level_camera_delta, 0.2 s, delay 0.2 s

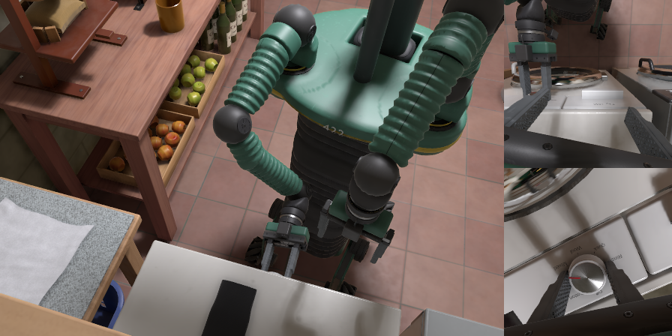R 54 1053 409, -29 1 -96, 93 -24 -28, 51. L 204 861 411, 0 100 0, 87 0 -50, 110. Base. Camera 1831, 0 82 58, 100 0 0

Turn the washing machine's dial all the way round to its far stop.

R499502500471500403490 L500500500500500500500
